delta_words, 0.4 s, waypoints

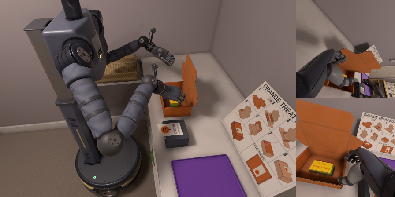R 110 652 734, 9 90 43, 99 -5 -9, 62, tips 15 8 124, 21 85 125, 4 85 126, -13 86 122, -28 88 109. L 102 583 1002, 28 11 -95, -86 -42 -30, 60, tips 15 -9 124, 21 -84 125, 4 -84 125, -12 -85 122, -28 -87 110. Base. Camera 1602, -2 67 74, 100 3 0

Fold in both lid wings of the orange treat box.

R right 11 up 26 near 23 tipaway 23 cw 5 tipleft 7 close 1t500500500i500500500m500501500r500500500l500499500 L right 0 tipaway 0 close 1t500500500i500500500m500500500r500500500l500500500 B500500500
